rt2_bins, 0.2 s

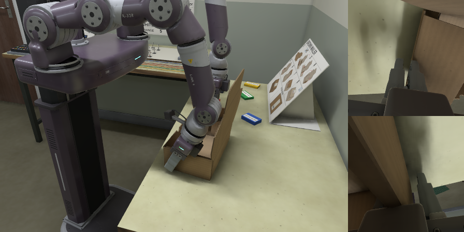R 383 -118 25, -43 -2 -90, 3 -100 1, 34. L 420 142 100, 0 -11 -99, 3 -99 11, 10. Base. Camera 659 -697 549, -37 79 -49, 90 43 1

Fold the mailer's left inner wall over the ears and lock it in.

0 128 128 128 128 128 128 163 129 117 130 145 128 127 173 128 128 128
